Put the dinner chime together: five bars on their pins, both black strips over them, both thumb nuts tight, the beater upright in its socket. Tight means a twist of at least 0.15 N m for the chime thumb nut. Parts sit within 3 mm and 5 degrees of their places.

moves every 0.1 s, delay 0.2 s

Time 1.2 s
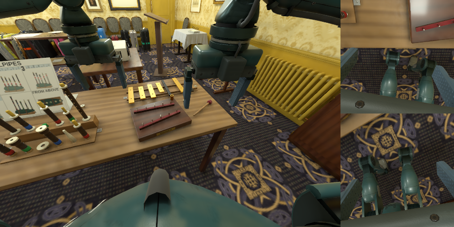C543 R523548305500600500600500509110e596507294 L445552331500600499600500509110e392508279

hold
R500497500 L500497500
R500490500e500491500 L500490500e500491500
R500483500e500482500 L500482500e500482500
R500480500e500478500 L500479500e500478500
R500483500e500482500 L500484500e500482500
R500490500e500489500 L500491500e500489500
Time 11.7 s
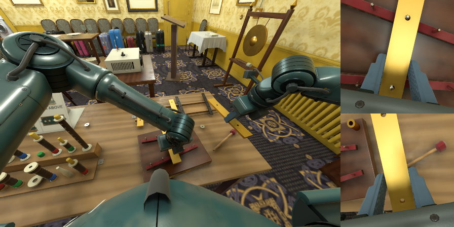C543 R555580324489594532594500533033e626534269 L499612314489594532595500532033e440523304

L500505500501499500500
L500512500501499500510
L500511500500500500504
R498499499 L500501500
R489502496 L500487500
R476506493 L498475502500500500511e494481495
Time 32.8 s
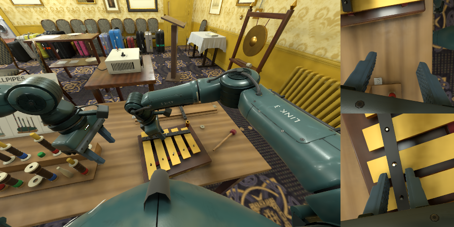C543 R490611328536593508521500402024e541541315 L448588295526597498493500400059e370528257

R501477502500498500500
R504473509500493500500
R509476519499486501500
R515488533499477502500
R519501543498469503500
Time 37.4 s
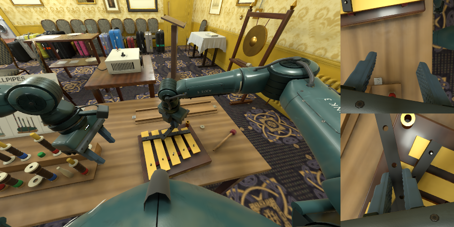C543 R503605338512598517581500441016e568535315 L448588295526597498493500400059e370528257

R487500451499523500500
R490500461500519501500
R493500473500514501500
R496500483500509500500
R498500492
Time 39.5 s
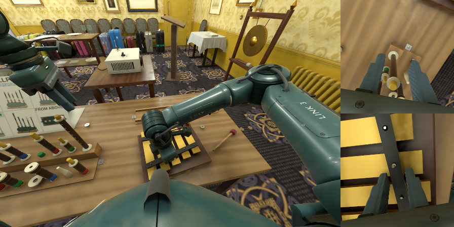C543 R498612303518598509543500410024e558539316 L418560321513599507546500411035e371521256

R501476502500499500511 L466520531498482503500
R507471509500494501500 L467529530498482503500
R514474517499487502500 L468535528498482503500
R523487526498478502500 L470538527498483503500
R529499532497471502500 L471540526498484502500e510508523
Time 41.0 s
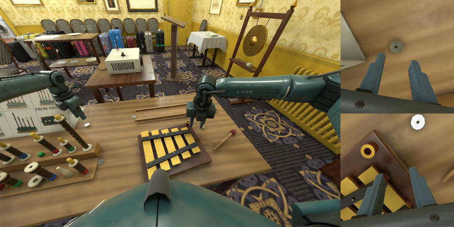C543 R530606339500600505600500497035e596538304 L379613354500600499593500464035e384537282

R521519521498480499500 L500500500
R510522510500489499500
R502515503
R500506500
R500500500500500500500
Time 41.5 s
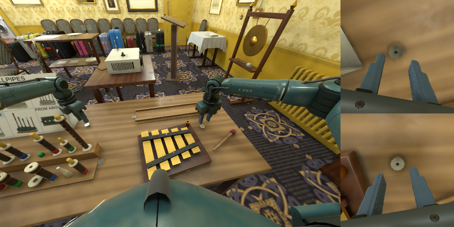C543 R543614352500600500593500536035e597543304 L379617354500600500593500464035e385540283

hold
hold
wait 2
R499508500500499500500 L499508501500501499500
R498515500 L499517502501502499500
R499519500500499500500 L499520502
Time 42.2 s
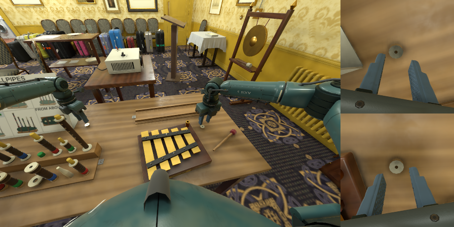C543 R543616352500600500593500537035e597544304 L379617354500600500593500464035e385540283

R500516500500499500500e498504501 L499517501
R500515499e498503501 L499515500
R500513499 L500514499
R500508500 L500508500
R500503500
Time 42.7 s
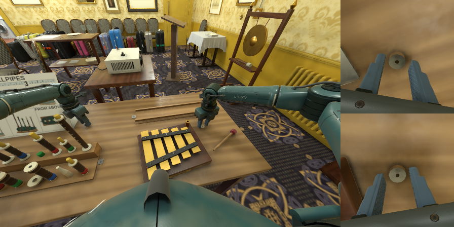C543 R542623352500600500592500539035e595546305 L379625355501600501593500462035e386544284

hold
R500500500500500500464 L500500500500501500464
hold
hold
hold
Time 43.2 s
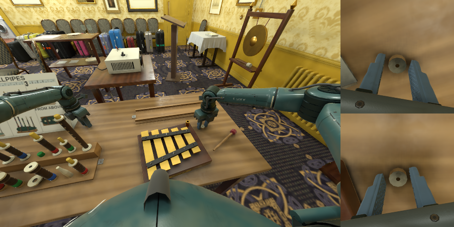C543 R542625352500600500592500539035e595547305 L379627355501600501592500462035e386546285

hold
hold
R500498500 L500499500
R500488500 L500491500
R499476500 L500481500
R495468498500498500500 L500473500
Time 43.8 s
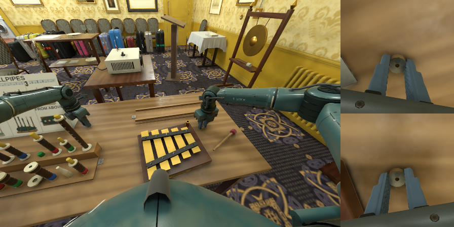C543 R542625352500600500592500539022e595547305 L379627355501600501592500461022e386546285

R490466495500496500500 L500471500e497483496
R477471490500491500500 L500475500e498484498
R464479484500486500500 L500480499
R455486480500482500500 L500490499
R452488479500481500500
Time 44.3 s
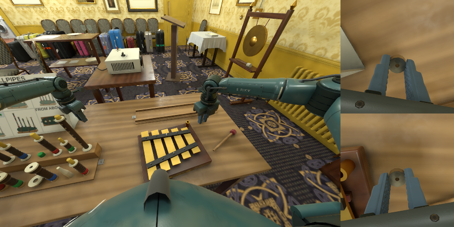C543 R538611350500600500589500545022e595541305 L379616355501600501592500461022e384540283

R451490478500480500500
R450490477500480500500 L500500500
R451490477500480500500
R453491478499481500500
R459492481499483501500
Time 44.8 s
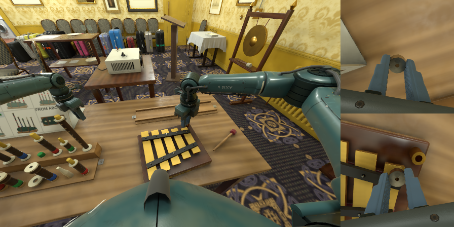C543 R516606340500600500571499570022e582538311 L379613355501600500592500461022e384538282

R466493485500486501500e472495506
R477495490500491500500
R486497493500495500500
R494499497
R498500499
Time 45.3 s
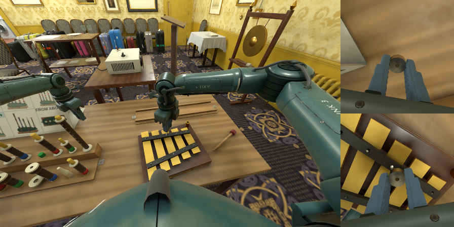C543 R494602330501600500547500588022e567537315 L379613355501600501592500461022e384538282

hold
hold
R501505499500499500500
R502510499
R503512499
R503512499
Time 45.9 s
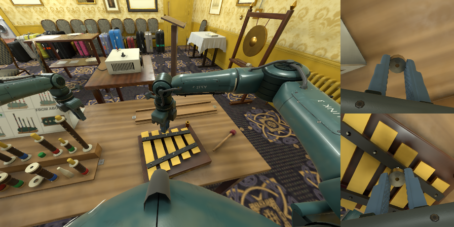C543 R493602329500600500545500589022e566537315 L379613355501600501592500461022e384538282

R502512499
R501511499500504500500
R500507500500524500500
R500503500500546500500
R500500500500557501500e499498500
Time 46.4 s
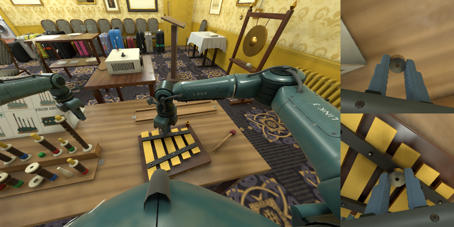C543 R494608329500600500546500589022e566540315 L379613355501600501592500461022e384538282

R500500500500560501500
R500500500500561501500
R500500500500560500500
R500500500500560501500
R500500500500560501500e499496500
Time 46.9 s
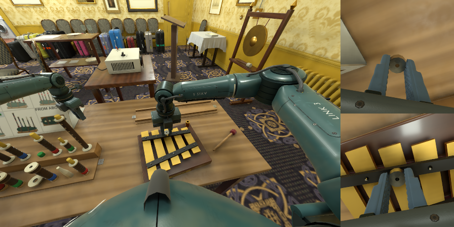C543 R494608328500600500599500514022e566540315 L379613355501600500592500461022e384538282

R500500500500560501500
R500500500500560501500
R500500500500560501500
R500500499500561501500
R500500499500560501500
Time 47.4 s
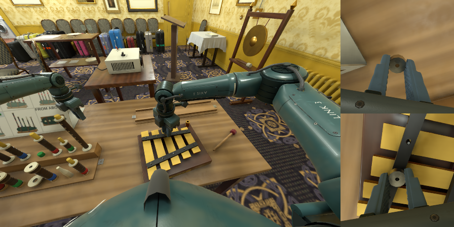C543 R494608328500600500568500427022e566539315 L379613355501600501592500461022e384538282

R500500499500560501500
R500500499500560501500e499496500
R500500499500560501500
R500500499500560500500
R500500499499560500500
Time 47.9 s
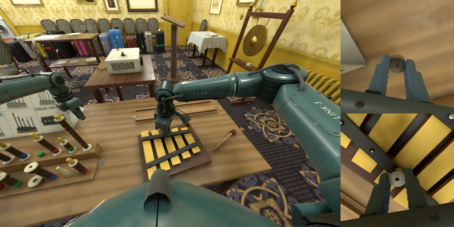C543 R494608328499600500458500409022e566538315 L379612355501600501592500461022e384538282

R500500499499561501500
R500500499500561501500e498495500
R500500499500560501500
R500500499499560501500
R499500499499560501500
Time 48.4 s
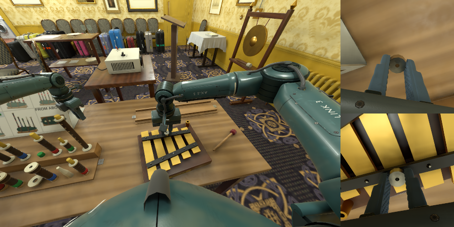C543 R494608328500600501400500494022e566537315 L379613355501600501592500461022e384538282

R499500499500560501500
R499501500500560501500
R500501500500557501500
R500500500500537501500e499497500
R499500500500515501500
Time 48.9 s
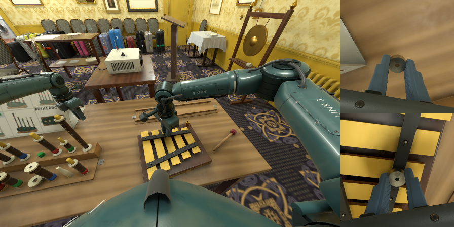C543 R494608328500600501438500578022e565536315 L379613355501600501592500461022e384538282

hold
hold
R499501500500500500510
R499501500500500500509
hold
